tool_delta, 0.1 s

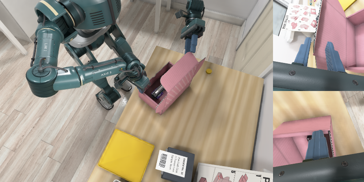R -5 770 410, 20 98 -6, -71 18 67, 0. L 202 619 512, -16 30 -94, -35 87 34, 30. Base. Camera 865, -3 88 47, 100 4 0

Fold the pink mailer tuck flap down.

R514488476499499500532 L500497475496502500503 B500500500
